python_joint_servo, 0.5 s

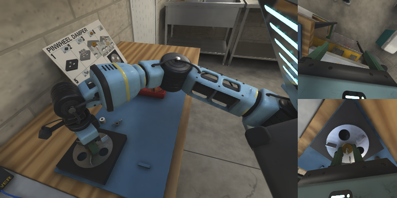R joints 140 25 -100 64 -76 93 -10, 649 -193 57, 0 0 -100, 75 -66 0, 30. L joints 137 42 -65 114 -67 115 -101, 422 192 166, 0 0 -100, 0 100 0, 110. Torso joints 271. Base. Camera 414 64 510, 10 -74 -67, -99 -10 -4
right.servo_j([2.448, 0.428, -1.739, 1.121, -1.330, 1.617, -0.170])
right.gripper.move(0.030)
left.servo_j([2.397, 0.737, -1.141, 1.992, -1.165, 2.009, -1.760])
left.gripper.move(0.110)
torso.move(0.271)
base.move(0.000, 0.000, 0.000)

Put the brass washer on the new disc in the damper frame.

right.servo_j([2.443, 0.431, -1.740, 1.127, -1.334, 1.609, -0.167])
right.gripper.move(0.046)
